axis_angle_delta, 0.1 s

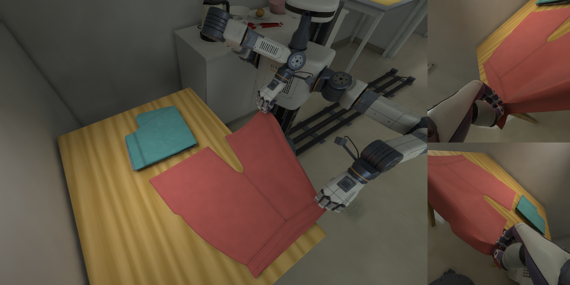R 290 44 98, -6 2 -100, 97 -25 -6, 0, tips 17 46 121, 19 61 126, 3 56 124, -12 52 122, -27 54 109. L 501 400 54, 0 0 -100, -97 25 0, 0, tips 19 -46 122, 20 -60 126, 3 -54 124, -12 -50 122, -27 -53 109. Base. Camera 950 292 706, -47 -40 -79, -66 75 1

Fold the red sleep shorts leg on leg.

right position: -1.0 0.3 0.7; rotation: 0.20 0.98 0.02 0.9; thumb: 0.4 3.1 -2.0; index: 0.1 -2.7 -1.2; middle: 0.1 -0.9 -0.5; ring: 0.0 0.1 0.0; little: 0.0 0.0 0.0
left position: -1.2 0.4 0.2; rotation: -0.11 0.91 0.40 0.1; thumb: 0.3 -3.2 -2.1; index: 0.0 2.8 -1.3; middle: 0.2 1.0 -0.5; ring: 0.0 0.0 0.0; little: 0.0 0.0 0.0
base: 0.0 0.0 0.0
